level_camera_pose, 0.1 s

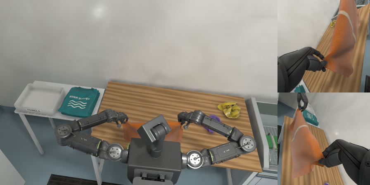R 316 1219 908, 4 100 9, -57 -5 82, 0, tips 13 31 105, 18 43 106, 2 41 105, -11 38 102, -24 40 92. L -66 1305 959, 3 100 4, -68 6 -73, 0, tips 19 -50 100, 17 -62 105, 4 -34 102, -11 -45 102, -24 -47 92. Base. Camera 1651, 2 72 69, 100 -3 0
R579805477504600509443495582000t500500500i500500500m500500500r500500500l500500500 L484826490503600504432506427000t500500500i500500500m500500500r500500500l500500500 B500500500

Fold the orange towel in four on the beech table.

R579813477504600509444495582000t505535481i497479489m503491495 L484835490t498483488i501517496m500502499r500499500
